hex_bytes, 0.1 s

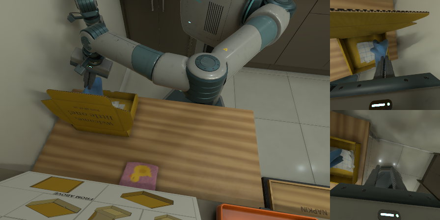R -306 673 752, 0 100 0, 5 0 100, 41. L -306 605 490, -41 91 6, -90 -41 13, 4. Base. Camera 835, 1 85 52, 100 -1 0

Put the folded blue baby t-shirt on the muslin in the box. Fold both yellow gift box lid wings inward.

803803802800800800AE87F77C482E7867F87F5FDC800800800
